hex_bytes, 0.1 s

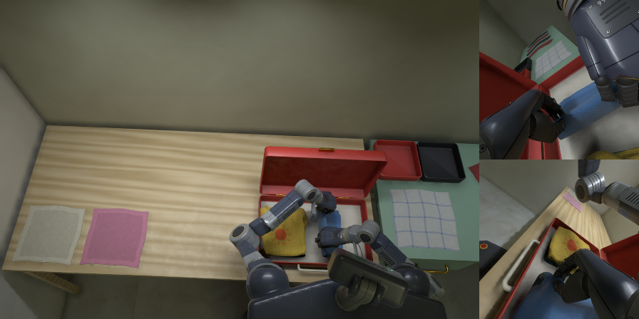R 398 1581 424, 0 100 0, -99 0 14, 4, tips 14 41 123, 20 60 126, 5 60 125, -13 54 122, -28 56 109. L 404 1581 578, -1 100 0, -100 -1 -7, 4, tips 16 -42 122, 22 -61 126, 4 -60 125, -13 -54 122, -27 -55 110. Base. Camera 2450, 2 89 46, 100 -3 0

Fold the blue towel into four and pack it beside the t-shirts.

80583583B800800800FFF8008008008008008008008008008008008008008008007FD83683F800800800FFF800800800800800800800800800800800800800800800800800800
